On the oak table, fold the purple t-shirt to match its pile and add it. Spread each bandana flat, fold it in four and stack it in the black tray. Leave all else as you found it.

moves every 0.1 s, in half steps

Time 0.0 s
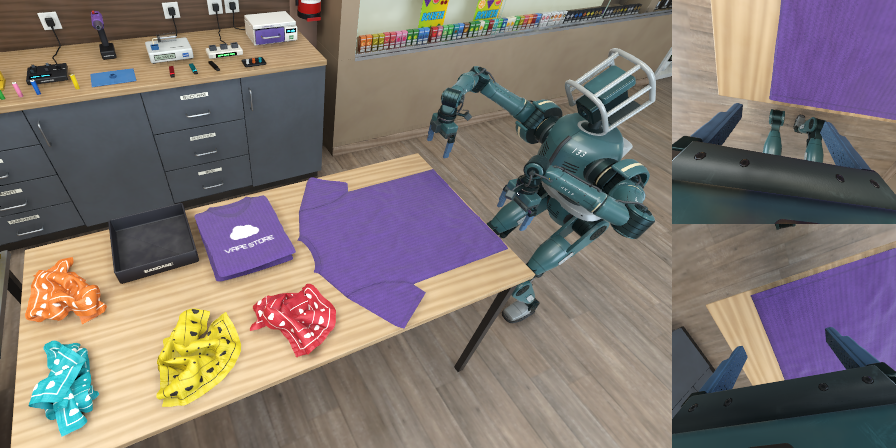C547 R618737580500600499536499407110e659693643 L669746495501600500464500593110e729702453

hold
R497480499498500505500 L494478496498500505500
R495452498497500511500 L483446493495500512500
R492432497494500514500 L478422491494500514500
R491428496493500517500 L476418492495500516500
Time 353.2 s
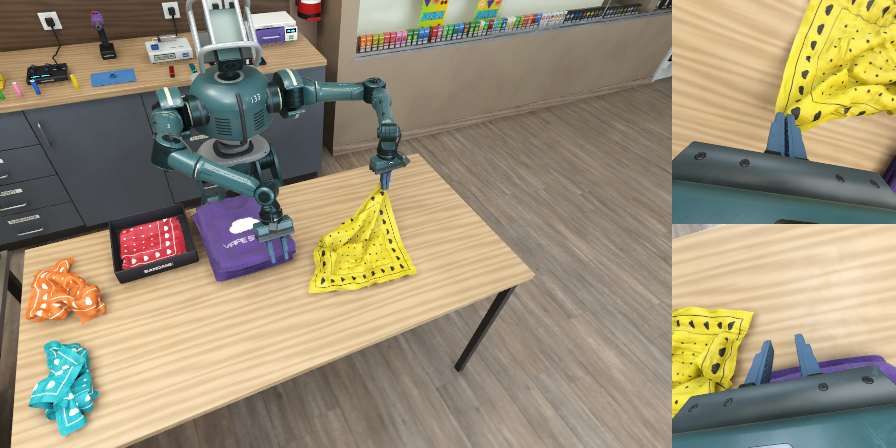C547 R475752447517591463410500457031e394684485 L562746530507599486411500454002e551695612

L479504556505496504500e495504543
L481502550505496504500
L481500546505496504500
L483500540504496503500
L489500526503498501500
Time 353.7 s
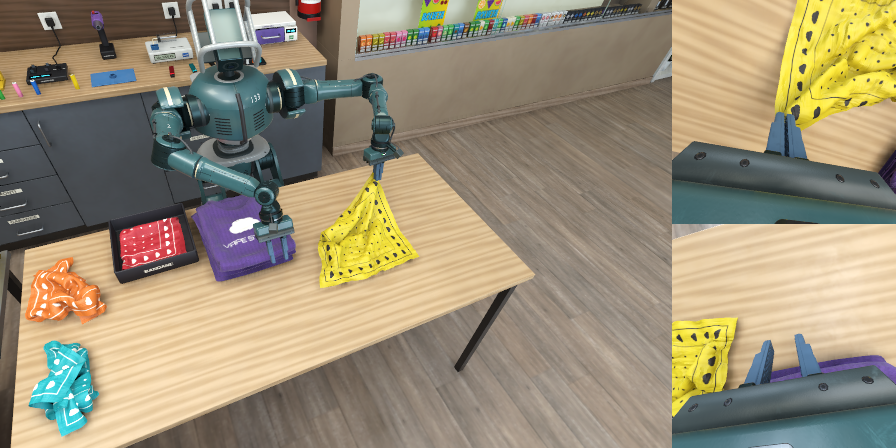C547 R475752447517591463410500457031e394684485 L556747543504599490413499450002e550696623

hold
hold
hold
hold
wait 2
L497516511
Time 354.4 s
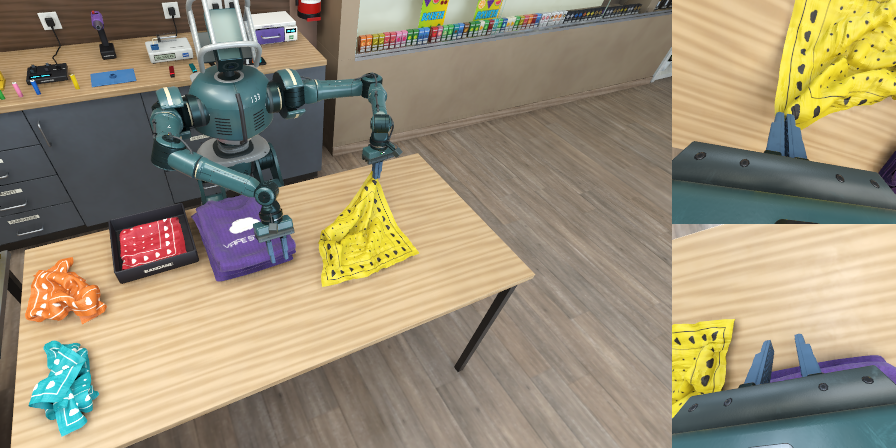C547 R475752446517591463410500457031e394684485 L556747545504599491413499450002e550696624

L493532522503500501500
L491544527504500503500
L492550529504500503500
L493556526505500502500
L494558523505498502500
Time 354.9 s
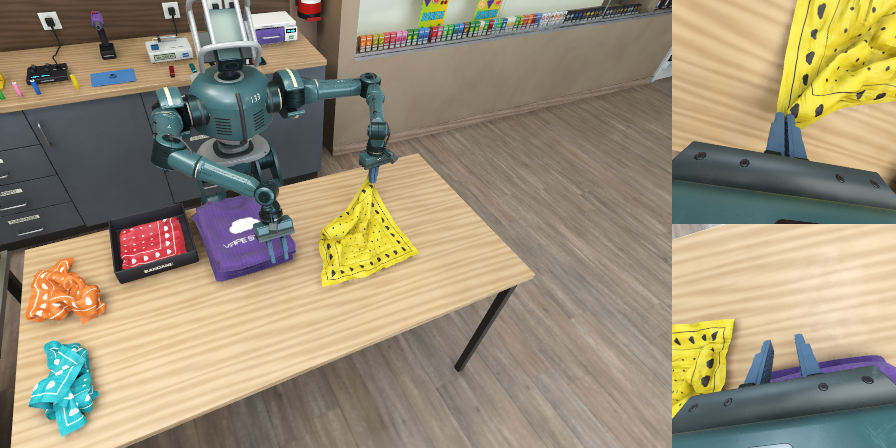C547 R475752447517591463410500457031e394684485 L554759551503600494413499450002e548698629

L495560521506500504500
L493558517506500504500
L496552513506500504500
L498542510505500502500
L500524504
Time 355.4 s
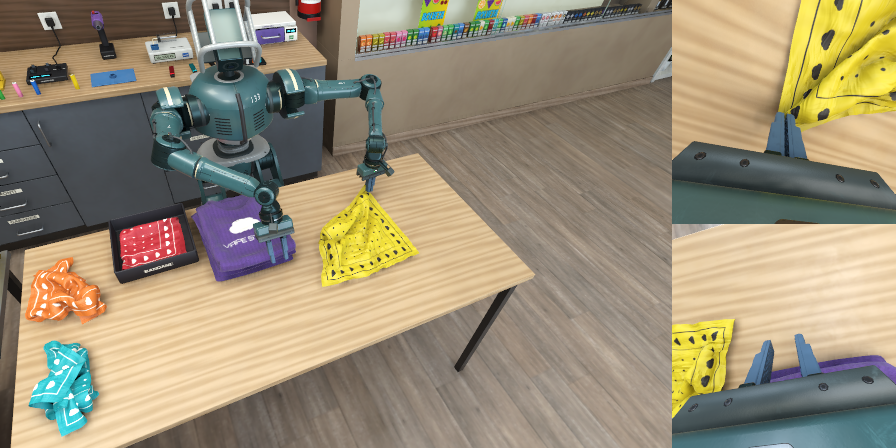C547 R475752446517591463410500457031e394684485 L552773556500600500413500450002e549700628

hold
hold
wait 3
L499500498
hold
hold
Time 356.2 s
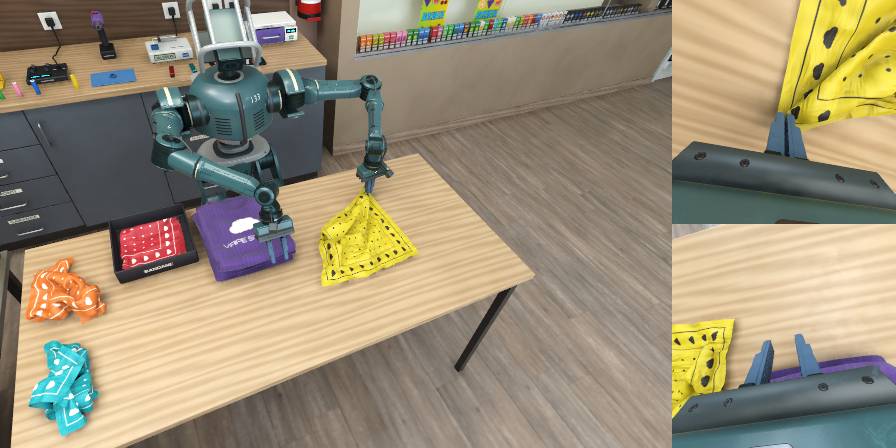C547 R475752446517591463410500457031e394684485 L552774556500600500413500450002e549700628

hold
L500500500500500500520
hold
hold
hold
hold
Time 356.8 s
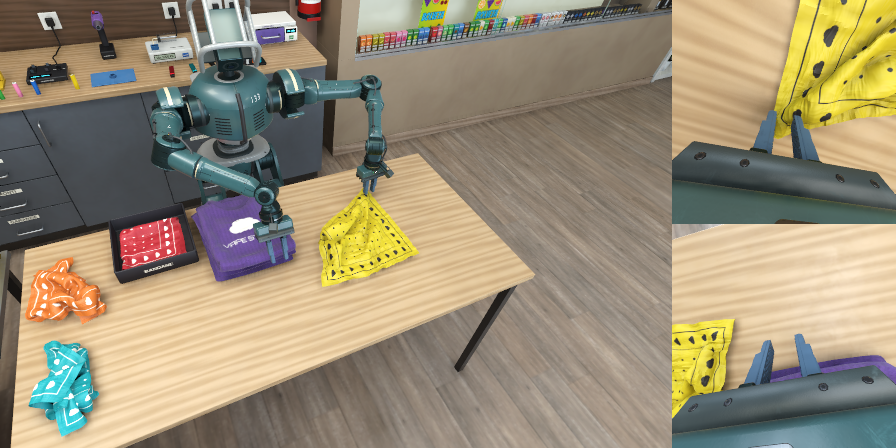C547 R475752447517591463410500457031e394684485 L552774556500600500413500450022e549700628

hold
R496500497 L502484499500500500503
R492502493 L501458497497500499500
R488502490 L499444494496500497503
R485502488 L499444489496500497500
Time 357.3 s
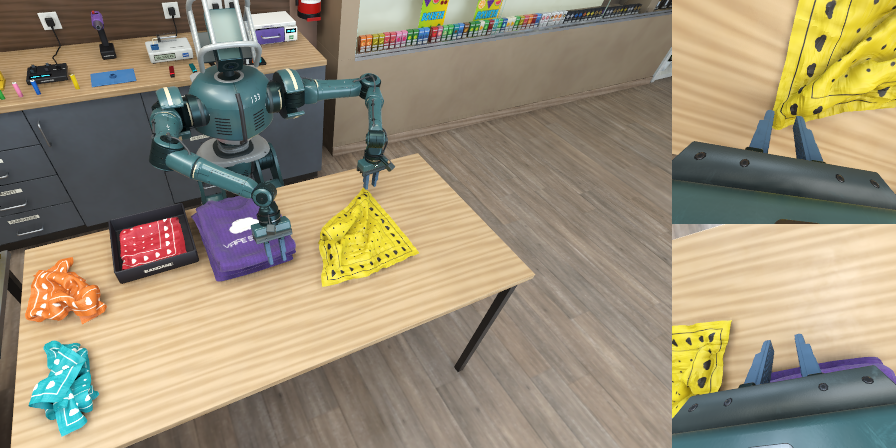C547 R473752445517591463410500457031e393684485 L552765555501600498413500450028e548700629

R484502486 L497452481495500498500
R483502484497500499500 L496464471492502497500
R483502484 L493472456491502496500
R482502482e491500496 L490474437491502496500e511488456
R482504482e485502497 L486476420491502496500e513484437
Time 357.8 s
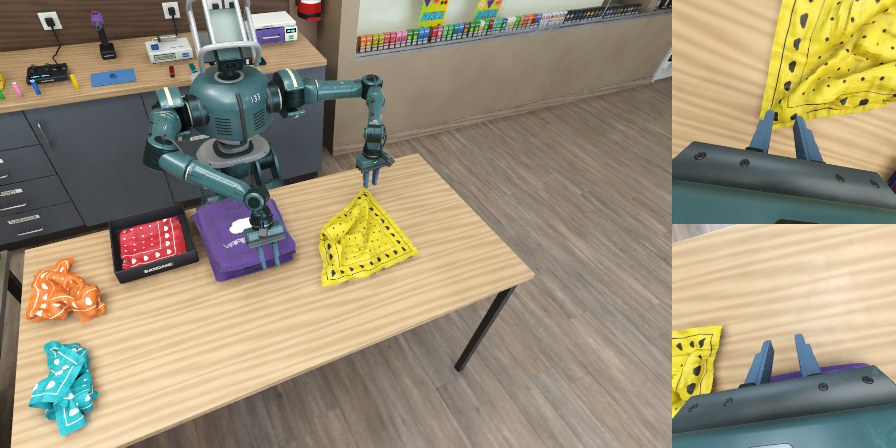C547 R468753441518591462410500457031e389684484 L551756542505599490413499451028e550698624

R479504481 L483478405490502494500
R481504485499500498500 L483482410491502496500
R486502487 L485488427492502497500
R490500489 L487494439494502496500
R488500490 L489494443494502496500
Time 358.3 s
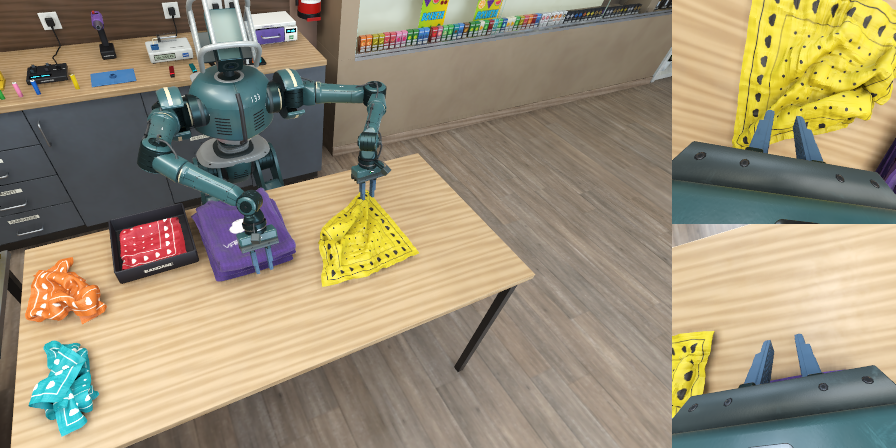C547 R464753437519590462410500457031e385685483 L546753521508598483412499453028e551695606

R486502489 L486494433492502497500
R481504485498500501500 L479496416489502497500e492488432
R479504481 L474498405488504495500e487490423
R478504480 L472498406490504494500
R478502480499502498500 L472502411490502494500
